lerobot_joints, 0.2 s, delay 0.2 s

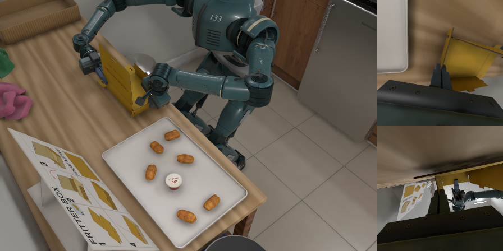R joints 78 45 -88 79 -21 55 -90, 536 -84 890, 0 96 -28, -100 -1 -3, 2. L joints 102 45 -100 102 -68 68 -126, 461 116 880, 0 -39 -92, 2 -92 39, 1. Torso joints 261. Base. Camera 905 907 1777, -41 -52 -75, -80 60 1
{"right_j1.pos": 78.3, "right_j2.pos": 44.9, "right_j3.pos": -87.8, "right_j4.pos": 78.7, "right_j5.pos": -21.4, "right_j6.pos": 55.0, "right_j7.pos": -89.9, "right_grip.pos": 1, "left_j1.pos": 102.3, "left_j2.pos": 45.4, "left_j3.pos": -99.8, "left_j4.pos": 102.3, "left_j5.pos": -68.1, "left_j6.pos": 68.2, "left_j7.pos": -125.6, "left_grip.pos": 1, "t1.pos": 261.4, "forward.pos": 0.0, "left.pos": 0.0, "turn_left.pos": 0.0}

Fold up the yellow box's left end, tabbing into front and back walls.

{"right_j1.pos": 78.2, "right_j2.pos": 45.0, "right_j3.pos": -88.0, "right_j4.pos": 79.2, "right_j5.pos": -21.7, "right_j6.pos": 54.1, "right_j7.pos": -89.7, "right_grip.pos": 0, "left_j1.pos": 107.6, "left_j2.pos": 31.9, "left_j3.pos": -104.2, "left_j4.pos": 98.3, "left_j5.pos": -73.3, "left_j6.pos": 79.4, "left_j7.pos": -115.2, "left_grip.pos": 0, "t1.pos": 260.6, "forward.pos": 0.0, "left.pos": 0.0, "turn_left.pos": 0.0}
